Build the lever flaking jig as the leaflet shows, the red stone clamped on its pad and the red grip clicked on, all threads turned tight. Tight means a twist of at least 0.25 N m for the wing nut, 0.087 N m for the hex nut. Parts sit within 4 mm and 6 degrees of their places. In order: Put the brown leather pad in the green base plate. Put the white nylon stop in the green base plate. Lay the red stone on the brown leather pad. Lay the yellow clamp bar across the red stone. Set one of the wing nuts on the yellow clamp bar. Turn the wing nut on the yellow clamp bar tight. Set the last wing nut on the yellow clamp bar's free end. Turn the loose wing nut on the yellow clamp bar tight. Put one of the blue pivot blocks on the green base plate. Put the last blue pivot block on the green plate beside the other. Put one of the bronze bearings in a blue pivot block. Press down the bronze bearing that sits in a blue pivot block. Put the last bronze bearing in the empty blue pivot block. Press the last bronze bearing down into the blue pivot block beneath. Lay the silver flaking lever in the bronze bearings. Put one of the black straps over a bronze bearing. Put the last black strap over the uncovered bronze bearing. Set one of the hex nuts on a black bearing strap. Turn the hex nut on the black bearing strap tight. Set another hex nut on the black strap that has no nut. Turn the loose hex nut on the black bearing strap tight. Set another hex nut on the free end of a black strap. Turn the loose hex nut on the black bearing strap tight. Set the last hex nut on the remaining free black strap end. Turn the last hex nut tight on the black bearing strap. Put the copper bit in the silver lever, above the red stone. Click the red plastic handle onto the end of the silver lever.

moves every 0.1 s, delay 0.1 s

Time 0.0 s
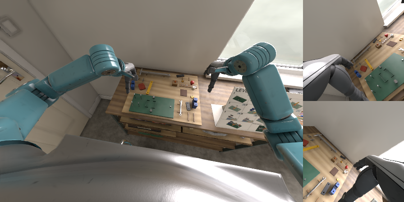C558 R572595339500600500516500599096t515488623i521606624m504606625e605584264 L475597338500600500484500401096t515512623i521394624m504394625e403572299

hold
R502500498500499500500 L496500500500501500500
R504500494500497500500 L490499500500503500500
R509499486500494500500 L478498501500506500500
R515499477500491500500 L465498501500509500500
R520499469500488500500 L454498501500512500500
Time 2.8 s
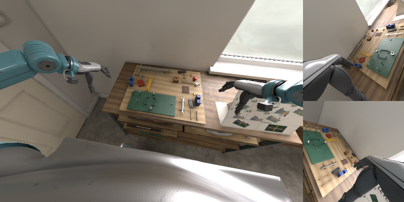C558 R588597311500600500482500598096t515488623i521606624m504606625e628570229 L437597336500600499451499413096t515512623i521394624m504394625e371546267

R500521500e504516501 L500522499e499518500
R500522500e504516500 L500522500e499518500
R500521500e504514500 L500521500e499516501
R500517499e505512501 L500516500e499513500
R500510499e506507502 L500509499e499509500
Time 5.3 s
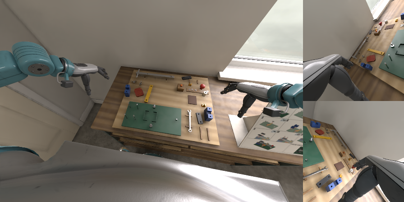C558 R587595307499600500482500598096t515488623i521606624m504606625e631565225 L436595332500600500451500413096t515512623i521394624m504394625e369542263

hold
hold
Ri499500500m500491500
Ri497500500m500470494
Ri495500500m501447474
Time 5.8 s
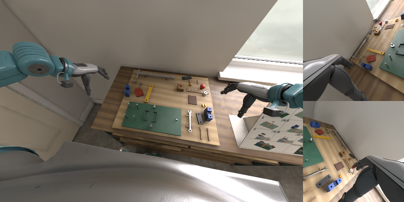C558 R587595307499600500482500598096t515488623i520606624m504594625e631565225 L436595332500600500451500413096t515512623i521394624m504394625e369542263

Ri495500500m502450453
Rm501470457
hold
Rm501499492
hold
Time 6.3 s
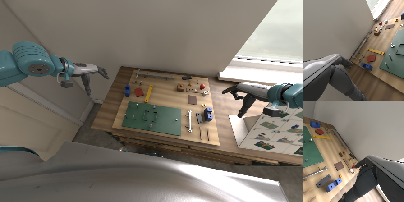C558 R587595307499600500482500598072t515488623i515605624m506543575e631565225 L436595332500600500451500413096t515512623i521394624m504394625e369542263

Rm500500499
hold
R499501501500499500500t500505502i500489502 L500503500
R498503503500497500500t500511502i500483502 L500507500
R497506508500493500500t500511501i500485501 L500511500
R495510512500489500500t500512500i500489500 L500512500
R493513516500486500500t500510500i500489500 L500510500
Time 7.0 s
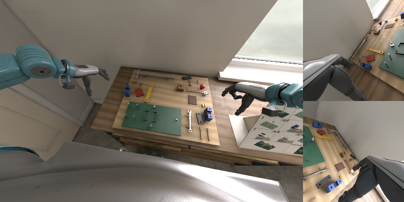C558 R586596309500600500475500597052t515499625i515589626m506544574e630568227 L436598332500600500451500413096t515512623i521394624m504394625e369544263

R492515519500483500500t500511500i500490500
R492516520500482500500t500511500i500496500
R491517520500482500500t500505500
R491517520501482500500t500510499i501486498m500500499
R491517520501481500500t500499500i500498500m500500501
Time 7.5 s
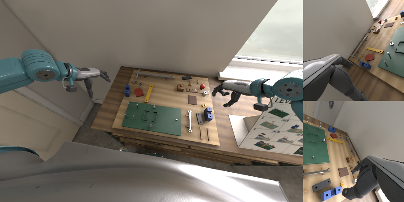C558 R582604318500600499449501586034t515512625i515579626m506544574e625574236 L436600332500600500451500413096t515512623i521394624m504394625e369544263

R491517520500481500500t500503500m500500501
R491517521500482500500m500500501
R491517521501482500500t500502500
R492517520501482500500
R492516520500481499500
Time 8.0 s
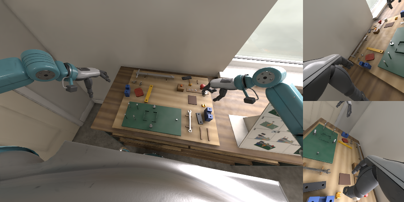C558 R577613329499600500423500564029t515516625i515577626m506544575e618579249 L436600332500600500451500413096t515512623i521394624m504394625e369544263

R491516520500481499500
R491517520501482500500
R491517520501482500500
R492517519500483500500
R492518518500484500500
